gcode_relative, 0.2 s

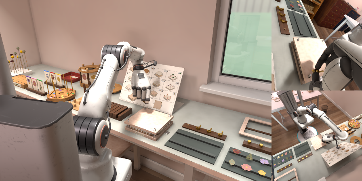R 658 -39 95, -1 1 -100, -90 -44 1, 3, tips 25 48 155, 26 81 156, 9 64 89, -14 60 79, -31 59 72. Base. Camera -449 -326 664, 88 27 -39, 29 -96 -2

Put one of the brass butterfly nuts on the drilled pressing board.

G91 G1 X-0.3 Y0.2 Z-14.8 A0.3 B-0.1 C0.0 S0.0
